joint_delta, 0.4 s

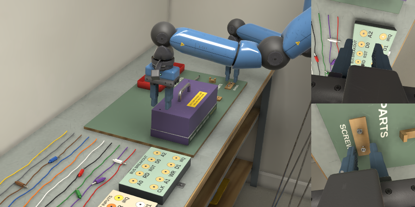R joints 47 -9 103 0 -95 -107, 286 -435 43, 0 0 -100, 87 -50 0, 24. L joints -13 39 64 0 -102 -107, 640 86 193, 0 0 -100, -87 50 0, 36. Torso joints 819. Base. Camera 788 1435 873, -9 -89 -45, -100 8 2

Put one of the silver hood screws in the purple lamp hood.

R500502479500520501494 B500500500
